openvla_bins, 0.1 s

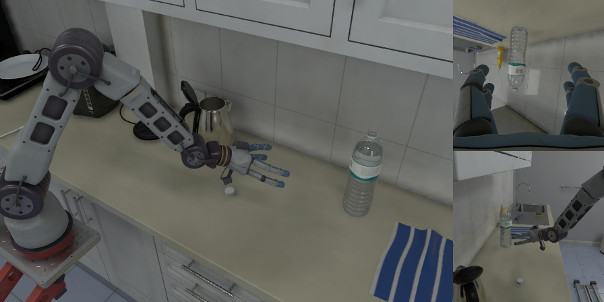R 139 41 1196, 91 17 37, -25 -50 83, 126, tips 18 -74 147, 18 74 147, -18 74 147, -18 -74 147. Camera 983, -4 -78 -62

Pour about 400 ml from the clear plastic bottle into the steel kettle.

143 136 134 133 134 121 255 128 128 128 128 128 128 128 128 128 128 128 128
